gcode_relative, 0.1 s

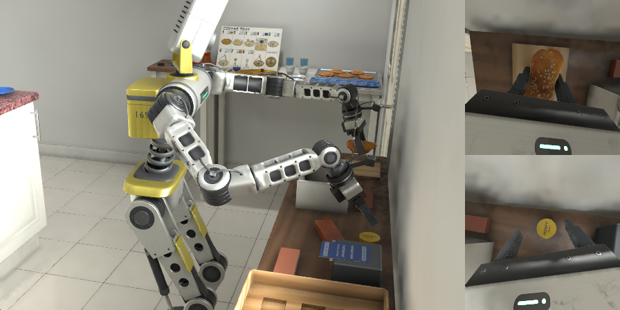R 614 -321 93, 57 15 -81, 25 -97 0, 86. L 642 219 84, 34 -8 -94, -26 -97 -1, 48. Base. Camera 448 -1672 732, -14 93 -35, 99 15 2

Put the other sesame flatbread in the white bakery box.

T2 G91 G1 X-5.1 Y-0.1 Z2.5 A0.0 B0.0 C0.0 S47.3
